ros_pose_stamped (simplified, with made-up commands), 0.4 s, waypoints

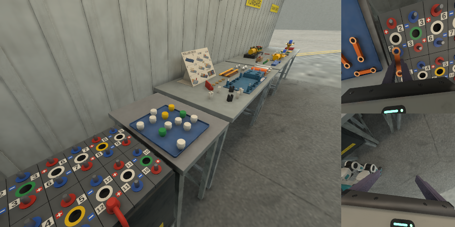R 302 -527 208, 0 0 -100, 0 -100 0, 128. L 332 438 81, 0 0 -100, 55 -83 0, 17. Base. Camera 158 -12 464, 83 -11 -54, -13 -99 0
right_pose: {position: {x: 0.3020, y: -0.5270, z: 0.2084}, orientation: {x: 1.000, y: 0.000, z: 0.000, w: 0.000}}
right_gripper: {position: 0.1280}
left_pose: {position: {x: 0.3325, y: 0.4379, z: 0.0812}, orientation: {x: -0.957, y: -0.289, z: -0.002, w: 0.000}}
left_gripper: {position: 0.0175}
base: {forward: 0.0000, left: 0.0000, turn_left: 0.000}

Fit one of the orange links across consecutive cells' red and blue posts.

right_pose: {position: {x: 0.3020, y: -0.5270, z: 0.2082}, orientation: {x: 1.000, y: 0.000, z: 0.000, w: 0.000}}
left_pose: {position: {x: 0.3278, y: 0.4200, z: 0.0763}, orientation: {x: -0.942, y: -0.335, z: -0.002, w: 0.000}}
left_gripper: {position: 0.0000}
